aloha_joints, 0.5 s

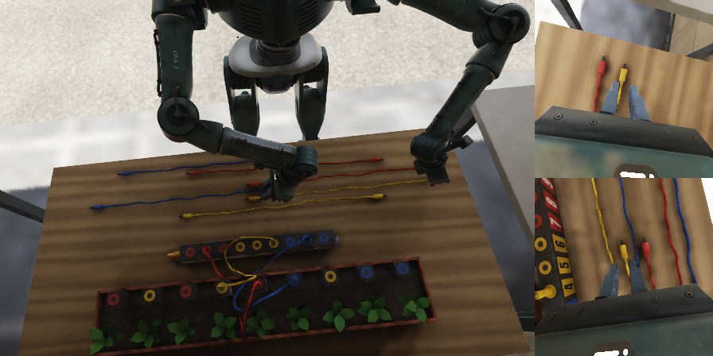R joints 73 6 -103 79 69 -102 -12, 428 -76 875, 0 -50 -87, -100 1 0, 19. L joints 72 60 -103 98 54 -86 -42, 422 427 875, 0 50 -86, 100 0 -1, 19. Torso joints 471. Base. Camera 754 -61 1729, -40 0 -92, 9 100 -4
[1.265, 1.049, -1.790, 1.715, 0.951, -1.502, -0.736, 0.17, 1.274, 0.112, -1.803, 1.380, 1.208, -1.777, -0.216, 0.17, 0.471, 0.000, 0.000, 0.000]

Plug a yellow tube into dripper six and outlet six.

[1.226, 1.061, -1.799, 1.660, 0.931, -1.434, -0.755, 0.17, 1.248, 0.162, -1.827, 1.403, 1.171, -1.737, -0.223, 0.17, 0.471, 0.000, 0.000, 0.000]
